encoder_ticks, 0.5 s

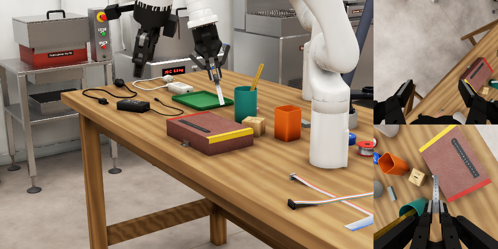R joints 34 36 -9 85 -15 63 65, 381 61 175, -25 21 -95, 96 18 -21, 12. L joints -34 22 14 84 -27 76 53, 472 569 302, 25 -24 -94, -3 -97 25, 85. Camera 180 1743 533, 16 -94 -29, -99 -16 -3
2431,2459,1943,3016,1877,2764,2791,12,1662,2297,2207,3007,1746,2917,2656,85

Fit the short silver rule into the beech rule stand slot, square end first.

2656,2485,2060,2907,1978,2915,2483,0,1662,2297,2207,3007,1745,2917,2656,85
